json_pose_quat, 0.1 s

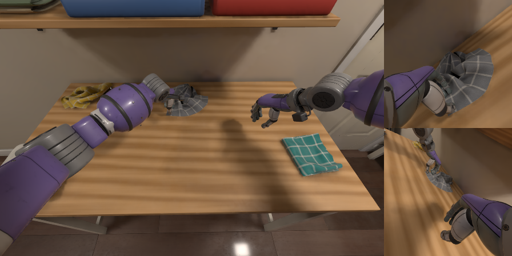R 525 -241 892, 1 1 -100, 82 57 1, 22, tips 15 28 124, 21 65 125, 4 66 125, -12 66 121. L 667 95 815, 2 0 -100, -100 5 -2, 22, tips 15 -28 124, 21 -65 125, 4 -64 125, -12 -66 121. Base. Head 0 52. Camera 158 0 1316, 62 0 -78, 0 -100 0
{"right": {"position": [0.525, -0.241, 0.892], "rotation": [0.002, 0.464, 0.886, 0.005], "gripper": 0.022, "thumb": [0.015, 0.028, 0.124], "index": [0.021, 0.065, 0.125], "middle": [0.004, 0.066, 0.125], "ring": [-0.012, 0.066, 0.121]}, "left": {"position": [0.667, 0.095, 0.815], "rotation": [0.007, -0.690, 0.724, -0.005], "gripper": 0.022, "thumb": [0.015, -0.028, 0.124], "index": [0.021, -0.065, 0.125], "middle": [0.004, -0.064, 0.125], "ring": [-0.012, -0.066, 0.121]}, "base": [0.000, 0.000, 0.000], "head": [0.001, 0.899]}

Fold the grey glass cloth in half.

{"right": {"position": [0.526, -0.241, 0.892], "index": [0.021, 0.065, 0.126]}, "left": {"position": [0.667, 0.095, 0.813], "gripper": 0.018, "thumb": [0.015, -0.030, 0.125], "index": [0.021, -0.062, 0.125], "middle": [0.004, -0.062, 0.125], "ring": [-0.012, -0.063, 0.121]}}
